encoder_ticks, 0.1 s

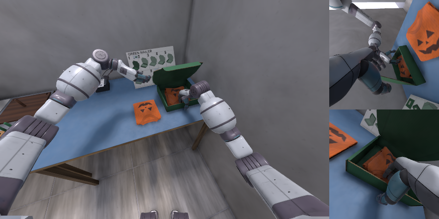R joints 49 24 -27 97 28 -77 10, 763 -143 829, -3 -1 -100, 95 32 -3, 67, tips 21 14 153, 30 100 154, 5 102 154. L joints 72 39 -41 79 115 -72 -138, 828 141 1037, 61 -62 -49, 72 69 2, 61, tips 22 -17 153, 30 -99 154, 6 -99 154. Torso joints 495. Base. Head 0 50. Camera 183 0 1457, 64 0 -77, 0 -100 0
2604,2318,1743,3157,2365,1178,2165,67,21,14,153,30,100,154,5,102,154,2872,2492,1580,2951,3360,1226,478,61,22,-17,153,30,-99,154,6,-99,154,495,0,0,2048,2049,2618

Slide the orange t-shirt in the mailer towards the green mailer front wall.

2600,2320,1743,3160,2366,1176,2166,66,21,14,153,30,101,154,6,99,154,2873,2492,1580,2951,3360,1226,478,62,22,-17,153,30,-99,155,6,-99,154,495,0,0,2048,2049,2618
